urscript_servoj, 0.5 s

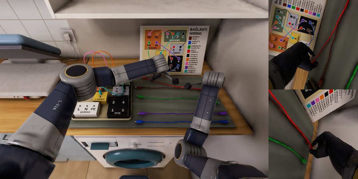R joints 1 33 18 91 -30 -76 -24, 551 -430 951, -8 -53 -84, 97 -22 4, 0, tips 16 37 124, 18 59 126, 7 45 63, -10 42 56, -22 42 51. L joints -12 85 -94 48 51 -60 30, 642 -115 959, 22 30 -93, -82 57 -1, 12, tips 15 -28 124, 15 -66 125, 7 -44 74, -10 -40 66, -21 -39 59. Torso joints 594. Base. Head 0 48. Camera 114 -1 1454, 67 0 -75, 0 -100 0
servoj([0.0220, 0.5790, 0.3193, 1.5880, -0.5302, -1.3199, -0.4171]) # right
rq_move(255) # right
set_thumb([0.016, 0.037, 0.124]) # right
set_index([0.018, 0.059, 0.126]) # right
set_middle([0.007, 0.045, 0.063]) # right
set_ring([-0.010, 0.042, 0.056]) # right
set_little([-0.022, 0.042, 0.051]) # right
servoj([-0.2041, 1.4824, -1.6347, 0.8373, 0.8970, -1.0428, 0.5215]) # left
rq_move(223) # left
set_thumb([0.015, -0.028, 0.124]) # left
set_index([0.015, -0.066, 0.125]) # left
set_middle([0.007, -0.044, 0.074]) # left
set_ring([-0.010, -0.040, 0.066]) # left
set_little([-0.021, -0.039, 0.059]) # left
set_torso([0.594])
set_base([0.000, 0.000, 0.0000])
set_head([0.0002, 0.8394])

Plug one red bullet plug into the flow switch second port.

servoj([0.0238, 0.4516, 0.4517, 1.9716, -0.3721, -1.6476, -0.3776]) # right
set_thumb([0.019, 0.062, 0.113]) # right
set_index([0.021, 0.035, 0.114]) # right
set_ring([-0.011, 0.043, 0.056]) # right
set_little([-0.021, 0.041, 0.051]) # right
servoj([-0.2047, 1.4818, -1.6346, 0.8354, 0.8971, -1.0415, 0.5205]) # left
